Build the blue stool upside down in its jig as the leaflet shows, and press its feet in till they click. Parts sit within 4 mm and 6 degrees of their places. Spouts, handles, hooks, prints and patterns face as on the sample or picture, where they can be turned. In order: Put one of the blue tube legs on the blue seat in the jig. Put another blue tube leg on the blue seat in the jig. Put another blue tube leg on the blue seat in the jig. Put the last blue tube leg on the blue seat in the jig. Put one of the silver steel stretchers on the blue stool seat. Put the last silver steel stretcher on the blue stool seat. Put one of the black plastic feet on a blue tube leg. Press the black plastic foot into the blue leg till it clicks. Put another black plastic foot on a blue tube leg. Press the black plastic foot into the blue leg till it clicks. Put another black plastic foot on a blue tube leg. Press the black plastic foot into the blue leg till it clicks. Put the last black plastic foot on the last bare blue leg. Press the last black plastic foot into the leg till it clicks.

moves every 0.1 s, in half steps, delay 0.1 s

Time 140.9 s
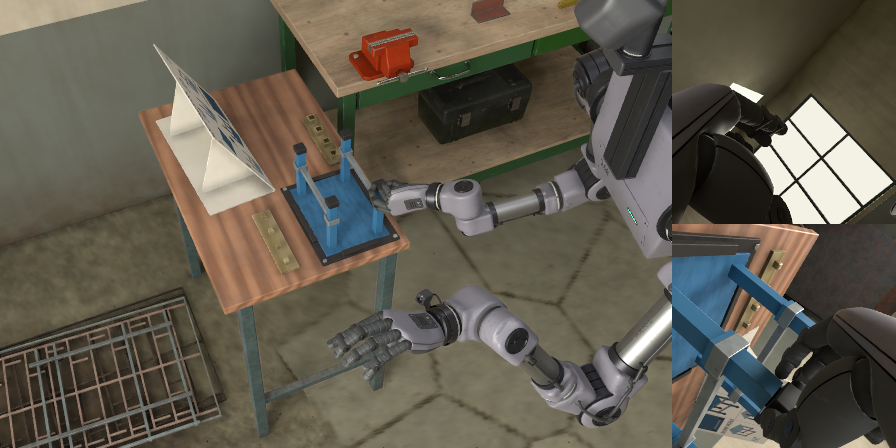C550 R533848575450517585420527447025t517536622i524581624m505570627r489540560l473537554e654821558 L509761402424543451543590511096t515512623i526395624m505394625r484394622l460398603e618816417

Rt491483499i500502501
Rt494483499i500502501m500510500
Rt498494501i500502501m500504500
Rt500501502m500500499
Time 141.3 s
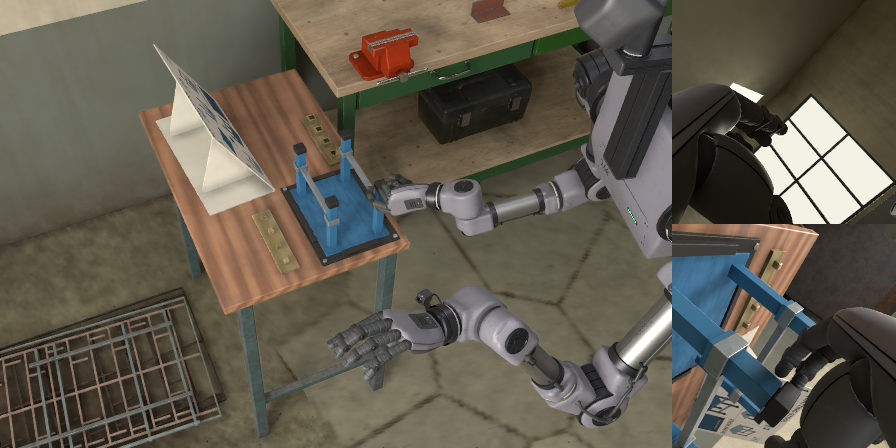C550 R533848575450517585420527447050t508517621i524584625m505580627r489540560l473537554e654821558 L509761402424543451543590511096t515512623i526395624m505394625r484394622l460398603e618816417

Rm500498499
hold
hold
hold
R500474500496502499500
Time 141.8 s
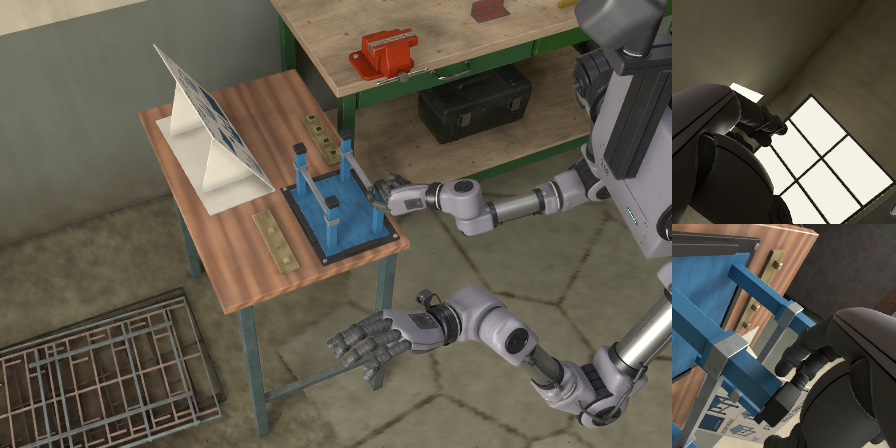C550 R533848575450517585420527447046t508521623i524584625m505578626r489540560l473537554e654821558 L509761402424543451543590511096t515512623i526395624m505394625r484394622l460398603e618816417

R500450500490502497500
R498448502479506493500
R498464502473508490500
R498478498481506493500
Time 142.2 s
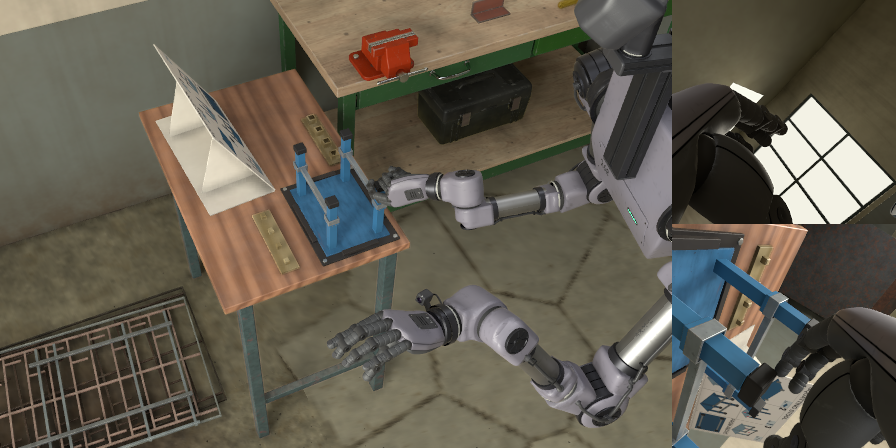C550 R533840576453528584419524446046t508521623i524584625m505578626r489540560l473537554e653822555 L509761402424543451543590511096t515512623i526395624m505394625r484394622l460398603e618816417

R500492498492502497500
hold
hold
hold
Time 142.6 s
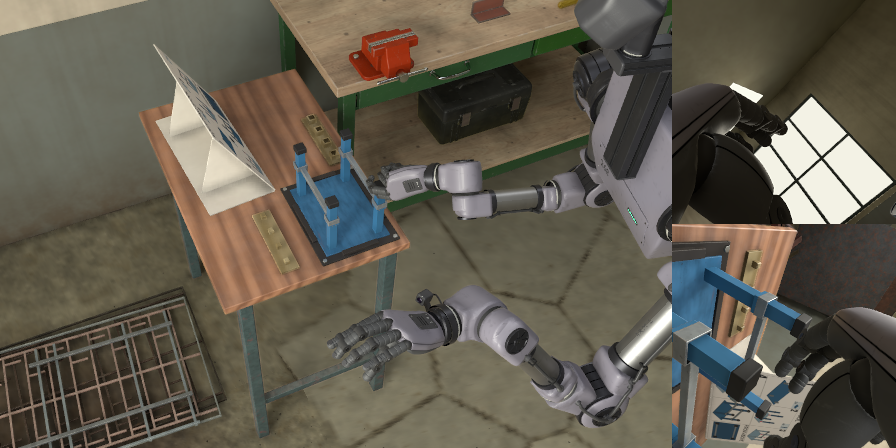C550 R533839575455534582419523446046t508521623i524584625m505578626r489540560l473537554e652822554 L509761402424543451543590511096t515512623i526395624m505394625r484394622l460398603e618816417

hold
R498498502484504496500t507501501i500497500m500496500r500500506l500500505
R497494504471508492500t507503501i500495500m500495500
R496492503465510489500m500495500
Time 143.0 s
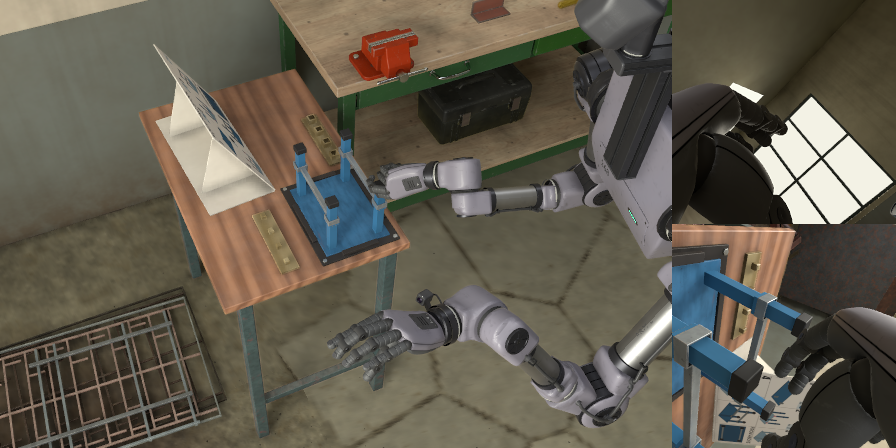C550 R533838576458543580418520446042t514522624i524582625m505575626r489540565l473537558e650823556 L509761402424543451543590511096t515512623i526395624m505394625r484394622l460398603e618816417

R498498502465510487500t501503500i500495500m500494500
R498500502465508489500t500503500i500495500m500495500
R496500501463508489500t500503500i500495500m500494500
R497500504465510489500t500503500i500495500m500494500
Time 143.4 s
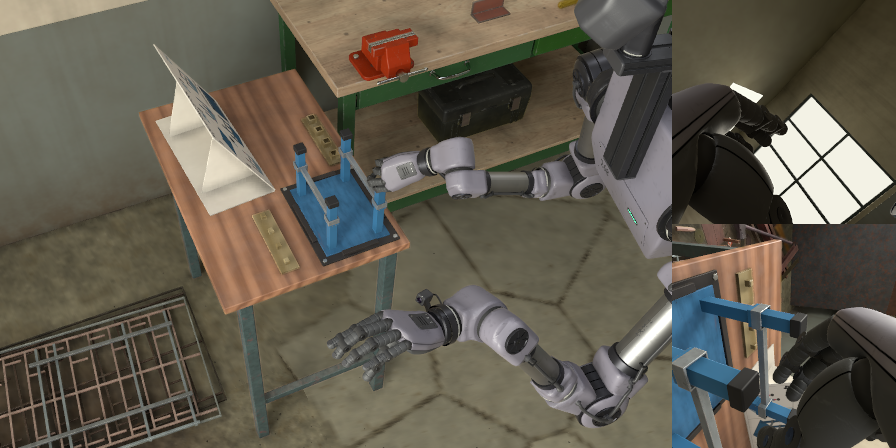C550 R532839576467566568416513447032t515525624i523576625m505568626r489540566l473537559e644822564 L509761402424543451543590511096t515512623i526395624m505394625r484394622l460398603e618816417

R496500503465510489500t500503500i500495500m500494500
R497500504465510487500t500503500i500495500m500494500
R497500506463508487500t500504500i500495500m500494500
R497500506463508489500t500504500i500495500m500494500
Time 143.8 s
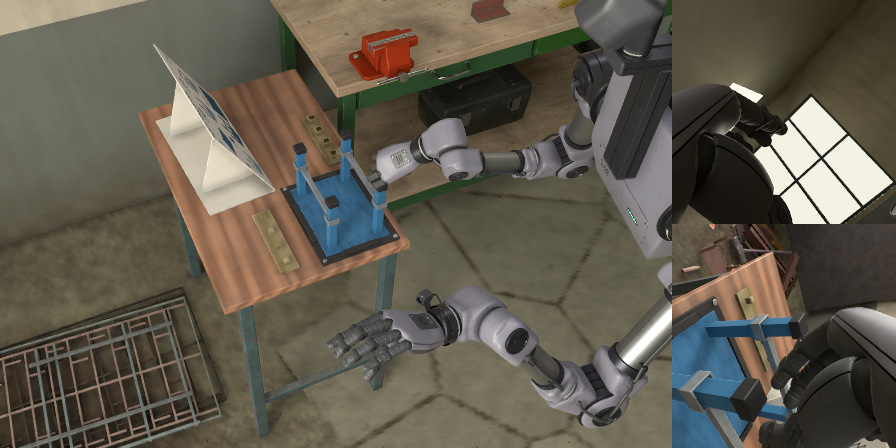C550 R532840576478583551413507450021t515529624i522569625m505560626r489540566l473537559e639819579 L509761402424543451543590511096t515512623i526395624m505394625r484394622l460398603e618816417

R497502506465510489500t500504500i500495500
R497502506465510489500t500504500i500495500
R497502506465508489500t500504500i499495500
R497500506463508489500t500504500i499495500
